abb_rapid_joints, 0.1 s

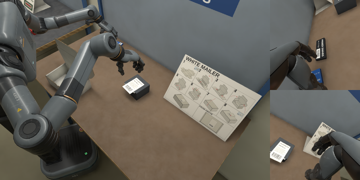R joints 34 81 -28 134 63 -70 48, 527 -211 1211, 0 0 -100, 97 25 0, 52, tips 17 13 123, 27 81 125, 6 81 124, -16 81 121. L joints 4 42 0 98 62 -68 -33, 545 379 969, 1 0 -100, -80 61 0, 78, tips 17 1 124, 28 -93 125, 6 -93 125, -17 -94 121. Torso joints 816. Base. Camera 361 -791 1811, 20 59 -78, 95 -32 0
T_ROB_R: MoveAbsJ [34.0,81.4,-28.4,134.5,62.8,-69.7,47.5], vmax, fine, tool0;
T_ROB_R: g_MoveTo 52.0;
T_ROB_R: Set_thumb [17.1,12.8,123.5];
T_ROB_R: Set_index [26.7,81.4,125.1];
T_ROB_R: Set_middle [5.6,81.3,124.5];
T_ROB_R: Set_ring [-15.6,81.1,121.2];
T_ROB_L: MoveAbsJ [4.2,41.7,0.3,97.7,61.7,-67.9,-33.4], vmax, fine, tool0;
T_ROB_L: g_MoveTo 77.9;
T_ROB_L: Set_thumb [16.9,1.1,124.0];
T_ROB_L: Set_index [27.8,-93.3,125.1];
T_ROB_L: Set_middle [5.6,-93.4,125.0];
T_ROB_L: Set_ring [-16.8,-93.6,121.2];
Set_torso [816.1];
Set_base [0.0,0.0,0.0];

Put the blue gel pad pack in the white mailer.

T_ROB_R: MoveAbsJ [34.2,81.2,-28.6,134.3,62.7,-69.8,47.4], vmax, fine, tool0;
T_ROB_R: g_MoveTo 51.6;
T_ROB_R: Set_thumb [17.2,12.7,123.5];
T_ROB_R: Set_index [26.8,81.1,124.6];
T_ROB_R: Set_middle [5.6,81.1,125.0];
T_ROB_R: Set_ring [-15.6,81.7,121.1];
T_ROB_L: MoveAbsJ [7.3,42.0,-0.6,93.4,63.7,-68.2,-37.0], vmax, fine, tool0;
T_ROB_L: Set_thumb [16.8,0.2,124.0];
T_ROB_L: Set_index [27.4,-93.5,125.1];
T_ROB_L: Set_middle [5.6,-93.6,125.0];
T_ROB_L: Set_ring [-16.4,-93.8,121.2];
